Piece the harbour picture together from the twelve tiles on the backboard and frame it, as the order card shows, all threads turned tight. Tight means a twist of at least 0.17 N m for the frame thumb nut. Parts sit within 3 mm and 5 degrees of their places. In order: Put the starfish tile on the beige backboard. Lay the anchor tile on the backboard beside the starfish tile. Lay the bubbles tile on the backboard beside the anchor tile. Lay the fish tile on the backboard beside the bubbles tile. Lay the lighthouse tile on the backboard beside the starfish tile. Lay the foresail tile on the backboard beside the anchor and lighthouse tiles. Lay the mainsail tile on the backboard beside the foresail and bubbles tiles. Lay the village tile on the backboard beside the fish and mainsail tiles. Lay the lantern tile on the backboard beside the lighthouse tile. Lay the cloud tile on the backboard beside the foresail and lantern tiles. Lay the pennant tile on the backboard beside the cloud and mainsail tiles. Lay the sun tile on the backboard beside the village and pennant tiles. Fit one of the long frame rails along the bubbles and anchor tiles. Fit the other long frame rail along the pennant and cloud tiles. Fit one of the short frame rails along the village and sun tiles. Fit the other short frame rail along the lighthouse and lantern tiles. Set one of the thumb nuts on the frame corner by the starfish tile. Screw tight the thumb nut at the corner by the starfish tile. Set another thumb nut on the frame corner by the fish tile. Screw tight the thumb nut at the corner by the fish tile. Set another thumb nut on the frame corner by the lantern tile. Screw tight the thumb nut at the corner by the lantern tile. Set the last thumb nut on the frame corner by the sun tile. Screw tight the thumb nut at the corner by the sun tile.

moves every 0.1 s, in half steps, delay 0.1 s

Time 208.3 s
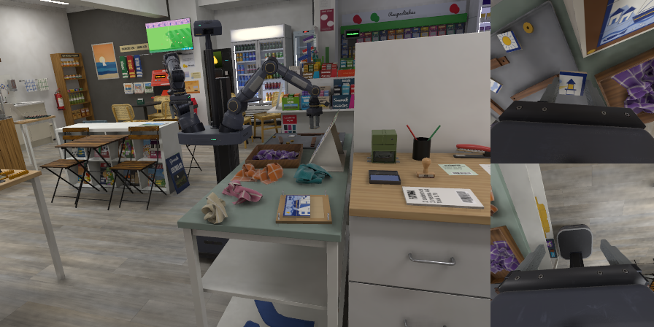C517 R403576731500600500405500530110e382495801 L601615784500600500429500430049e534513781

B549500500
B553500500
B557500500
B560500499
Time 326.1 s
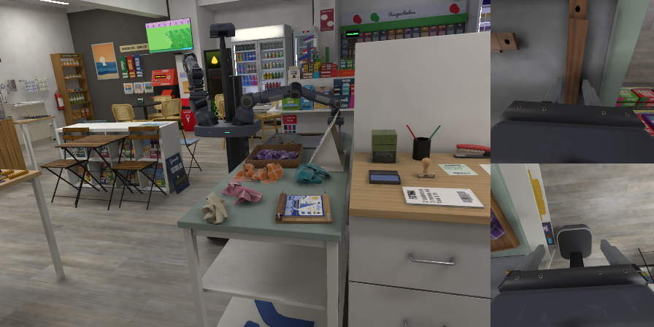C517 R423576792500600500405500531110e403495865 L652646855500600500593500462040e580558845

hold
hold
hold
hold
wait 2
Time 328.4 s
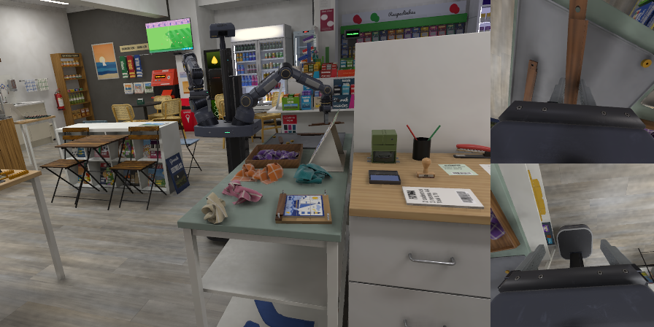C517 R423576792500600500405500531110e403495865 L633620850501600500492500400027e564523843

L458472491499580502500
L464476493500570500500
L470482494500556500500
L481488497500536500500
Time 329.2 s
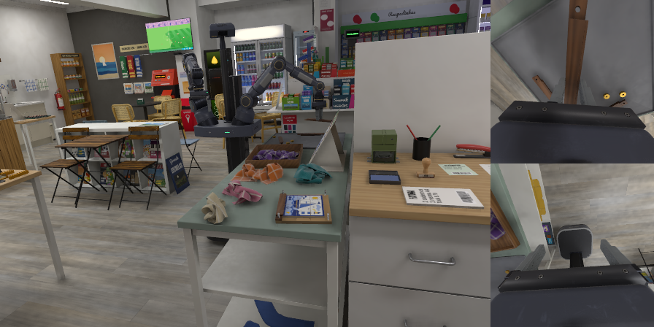C517 R423576792500600500405500531110e403495865 L621613846500600500426500433027e555512847

hold
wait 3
B502499501
B506498501
B510496502
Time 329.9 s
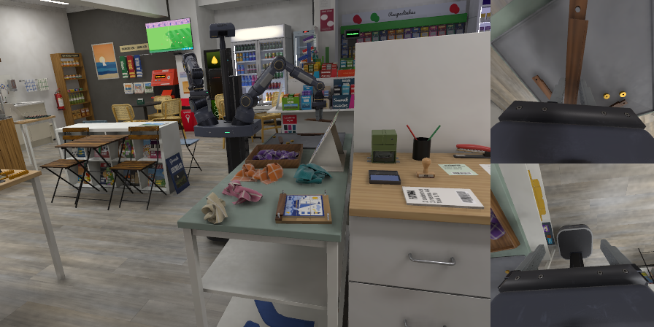C517 R423576792500600500405500531110e402495864 L621613846500600500426500433027e554512847

L497498501 B514495503
B517494504
B520494505
B523492505
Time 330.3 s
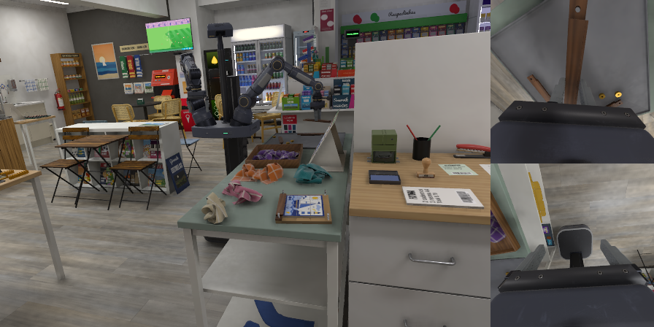C517 R419576785500600500405500530110e398495858 L617613842500600500427500432027e551512842

B526491506
B529490507
B533489507
B536487508
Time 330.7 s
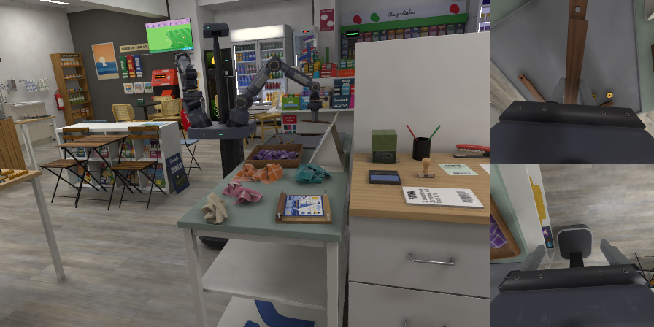C517 R414576775500600500404500528110e391495846 L610613835500600500428500431027e544512833

B538487509
B541486509
B544485510
B547484511
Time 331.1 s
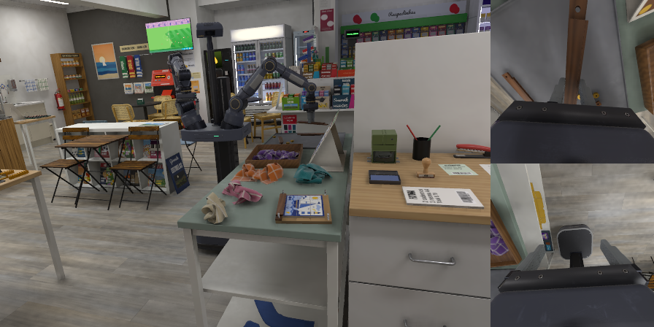C517 R406576759500600500403500525110e382495830 L601613825500600500430500429027e535512821

B550483511
B551482511
B555481512
B557481513
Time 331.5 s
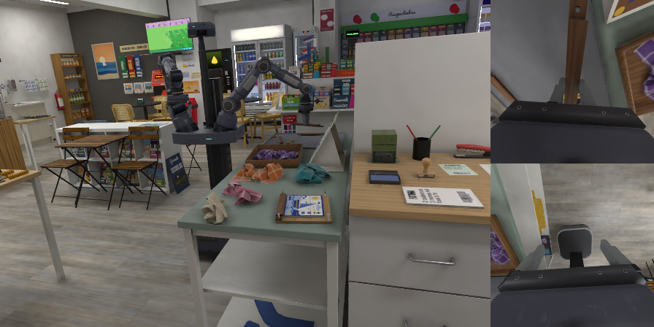C517 R397576739500600500402500522110e371495809 L590613811500600500432500426027e524512806

B559480513
B560480514
B563479514
B566478515
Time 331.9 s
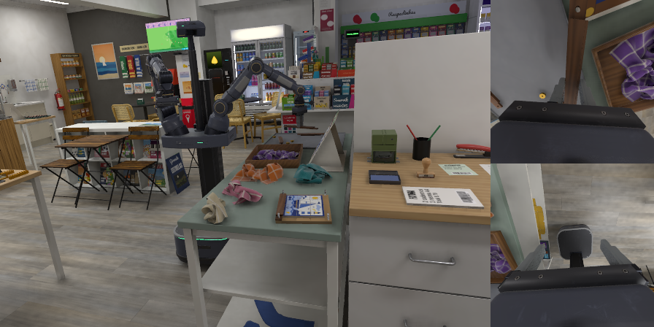C517 R388576715500600500402500518110e358495784 L577613795500600500435500424027e512512787

B568477515
B569477516
B569477516
B570476516
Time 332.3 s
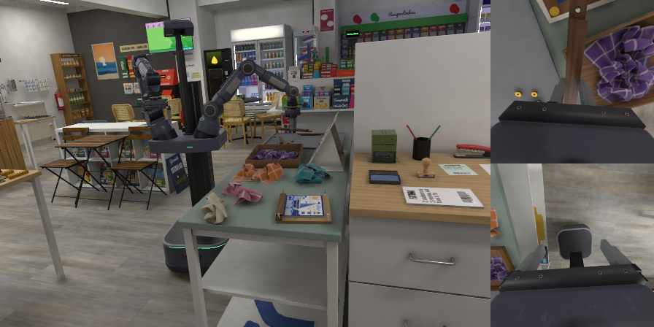C517 R378576687500600500401500514110e346495755 L564613775500600500439500421027e499512765

B572476516
B571476516
B572476516
B574475517
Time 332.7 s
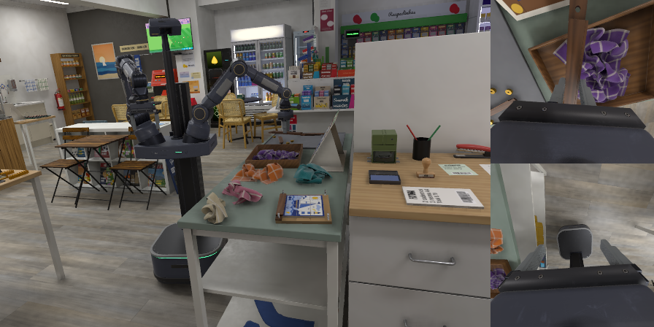C517 R371576661500600500400500509110e337495732 L553613758500600500442500418027e489512747

B574475516
B575475517
B575475517
B575475517
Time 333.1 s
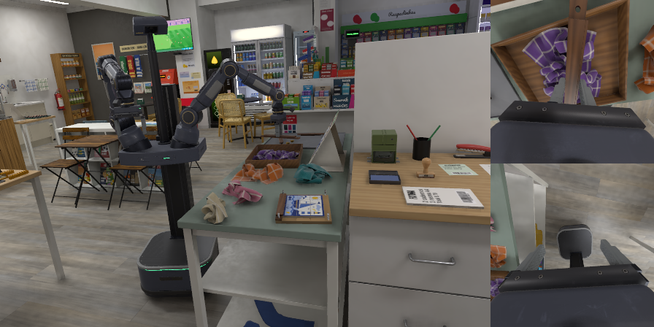C517 R362576627500600500400500504110e323495691 L538613733500600500447500415027e474512715

B575475517
B573475516
B575475517
B574475517
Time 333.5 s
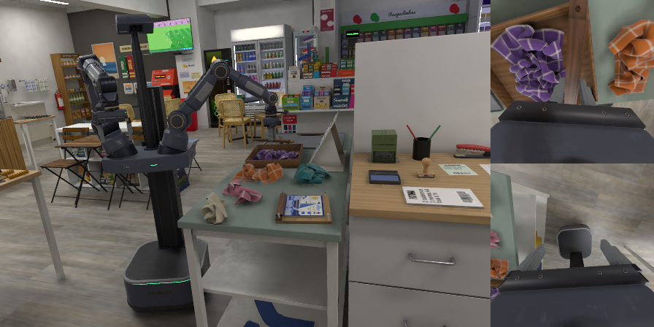C517 R357576599500600500400500500110e316495666 L528613713500600500451500413027e466512696

B572476516
B571476516
B569477515
B570477516
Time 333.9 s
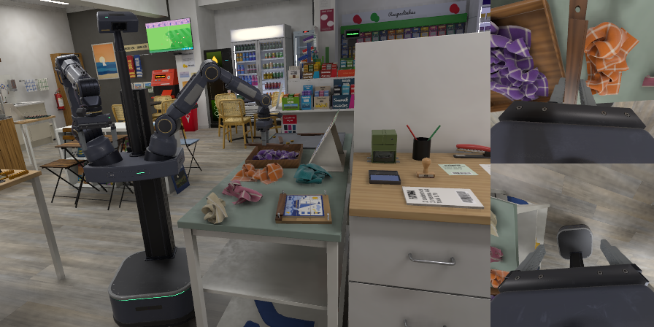C517 R353576569500600500400500495110e308495633 L518613691500600500455500411027e457512671

B568477515
B567477515
B564478514
B563479515
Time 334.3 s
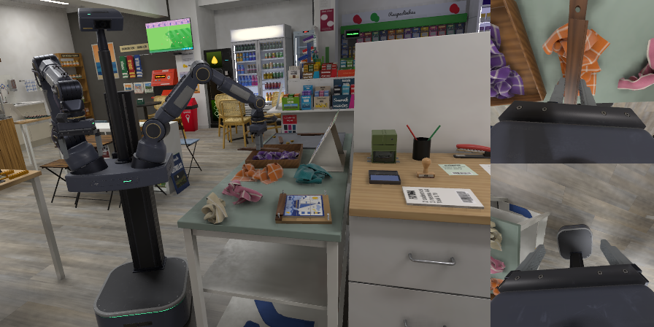C517 R349576536500600500401500490110e301495594 L508613666500600500459500409027e448512640

B559480514
B557481513
B557481512
B554482512
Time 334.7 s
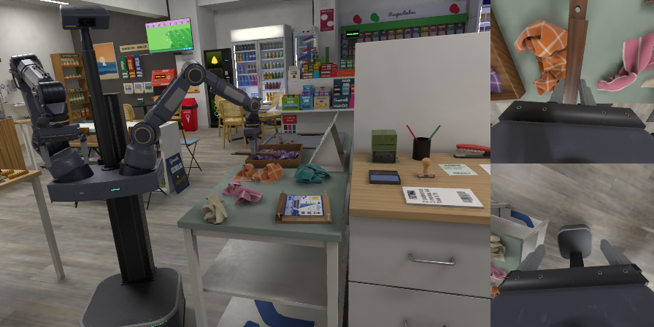C517 R348576514500600500401500486110e299495574 L503613650500600500463500407027e444512624

B553482512
B550483512
B546484510
B544485510
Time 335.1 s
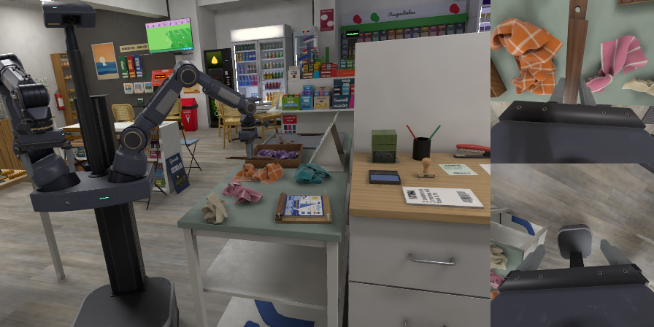C517 R348576490500600500402500483110e296495544 L497613631500600500466500406027e438512601

B541486509
B538487509
B535488508
B532489507
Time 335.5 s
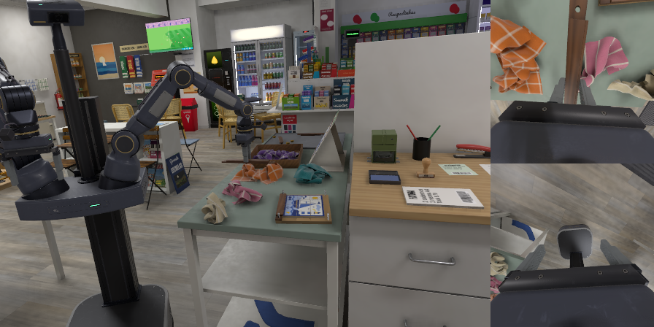C517 R348576473500600500402500480110e295495526 L494613618500600500469500405027e436512586

B529490506
B526491506
B522492505
B519493504
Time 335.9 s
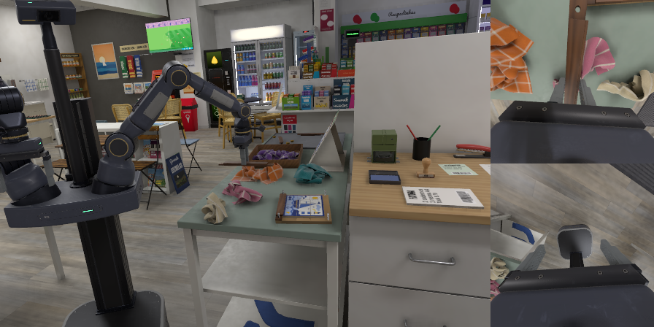C517 R349576462500600500402500478110e294495514 L492613609500600500470500405027e434512577

B516494504
B513496503
B510497502
B506498501
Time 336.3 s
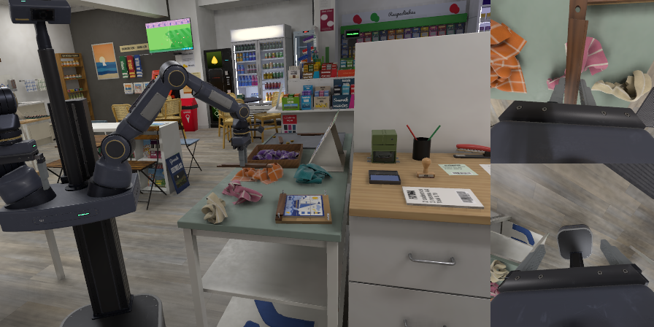C517 R349576456500600500403500477110e294495509 L491613605500600500471500404027e434512572

hold
B504500503
B511501508
B520503513
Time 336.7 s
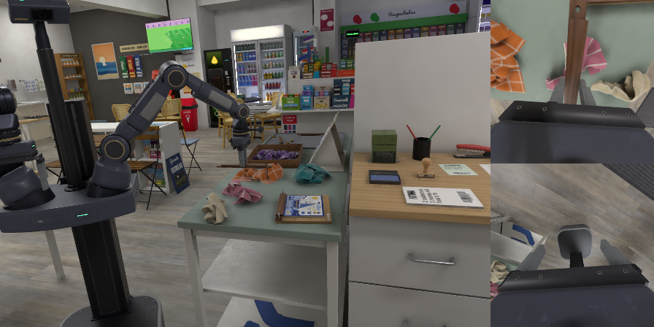C517 R350575455500600500403500476110e295495505 L490613605500600500472500404027e434512570

B529504519
B537505525
B544506530
B550508534
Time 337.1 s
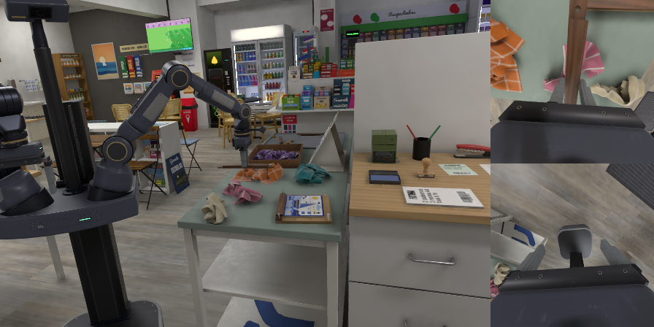C517 R361576444500600500404500471110e301495495 L492613603500600500478500403027e437512566

B557509538
B561510541
B565511544
B568511546
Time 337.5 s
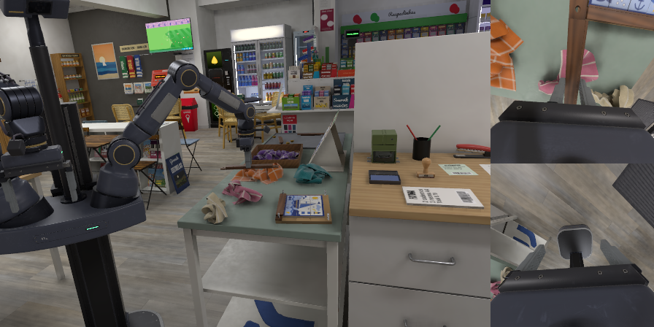C517 R388576425500600500409500459110e324495464 L497613599500600500491500400027e448512554

B571512548
B571512548
B571512548
B569511546
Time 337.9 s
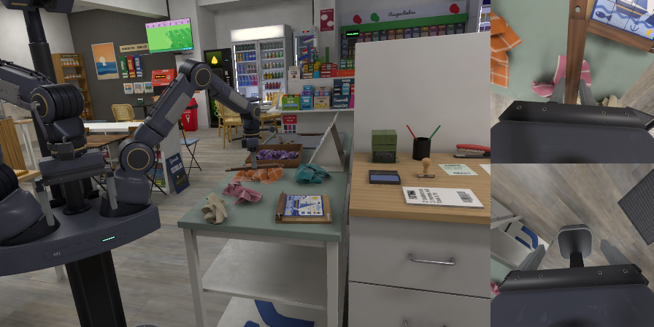C517 R420576407500600500416500446110e351495438 L504613595500600500505500400027e461512544

B567511545
B565511545
B560510541
B555508537
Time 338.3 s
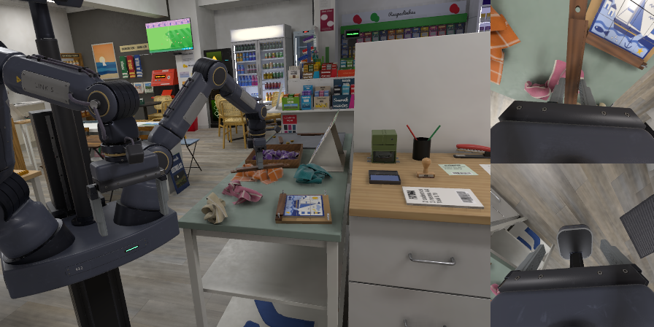C517 R451576396500600500424500436110e378495417 L509613593500600500518500402027e473512537

B547507532
B542506529
B534505523
B526504517
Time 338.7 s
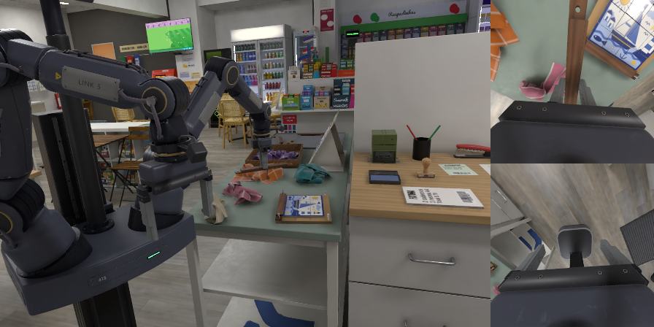C517 R469576391500600500429500430110e393495408 L512613592500600500525500403027e480512534

B517502511
B508501506
hold
hold
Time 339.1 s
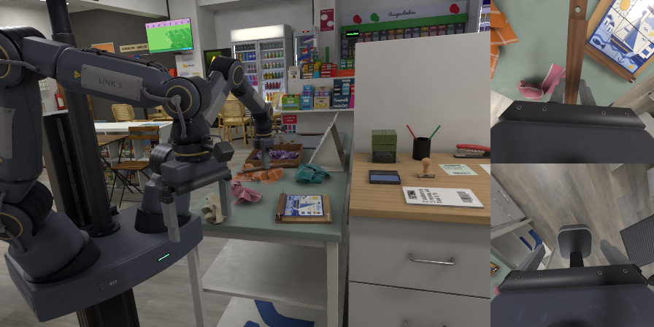C517 R476576389500600500431500428110e402495403 L514613592500600500528500404027e484512532

hold
hold
hold
hold
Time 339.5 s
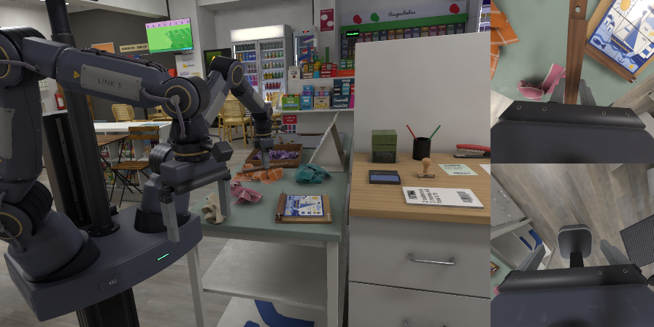C517 R476576390500600500431500428110e402495403 L514613592500600500528500404027e484512532

L501498498500504500500
L506498494500512500500
L521500487500528500500
L537502481500546500500
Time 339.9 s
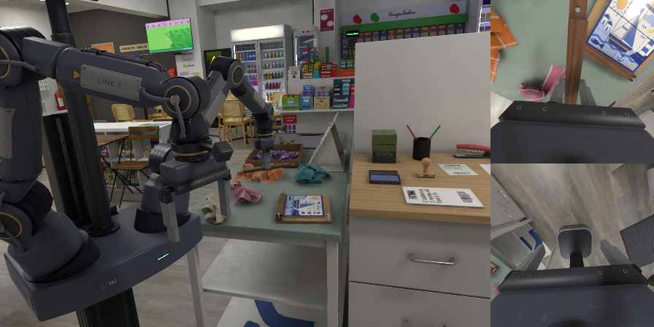C517 R476576390500600500431500428110e402495403 L515613591500600500522500402027e484512532

L551506474500562500500
L564510466501576498500
L568514464501582498500
L570520465500586500500
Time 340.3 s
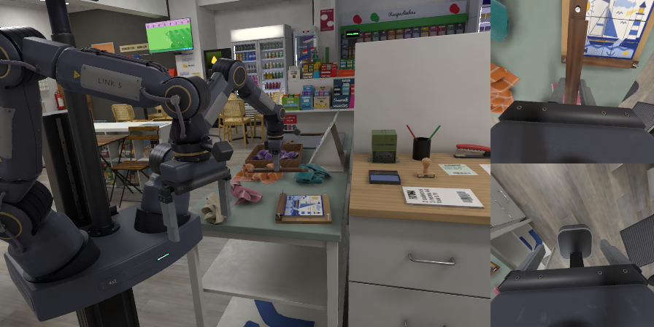C517 R476576390500600500431500428110e402495403 L529616584500600500467500406027e488514532

L570526465500586500500
L570530465499586497500
L568534464499584497500
L568538464500586500500
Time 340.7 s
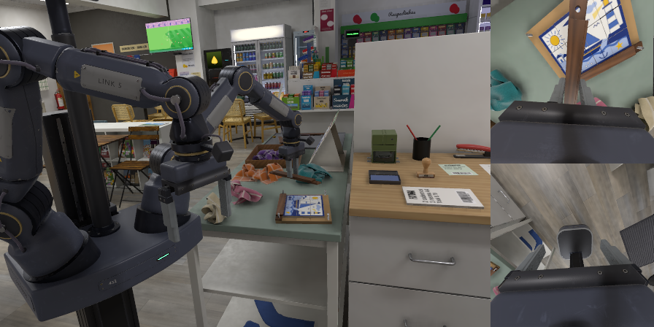C517 R476576390500600500431500428110e402495403 L544622577500600500417500444027e493521534

L568542464500584500500
L566544467501580498500
L556542470501568498500
L545536477501556498500
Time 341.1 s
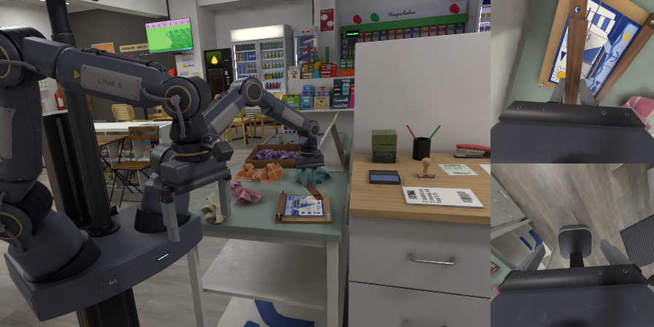C517 R477576390500600500431500428110e402495403 L558632569500600500400500498027e501531536

L527524485499538497500
L513510492499518497500
L502500497500506500500
L498498499
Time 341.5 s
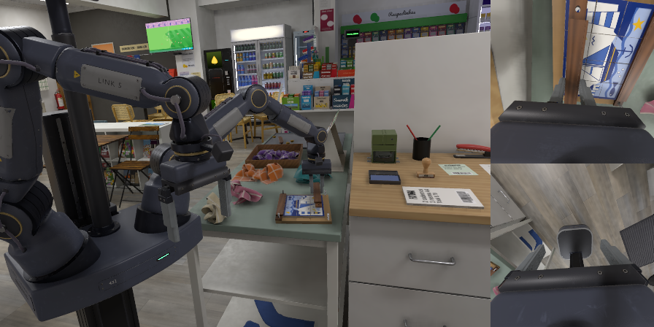C517 R476576390500600500431500428110e402495403 L562636567500600500401500516027e503536536

L497498501500500500500
hold
L497496501
hold
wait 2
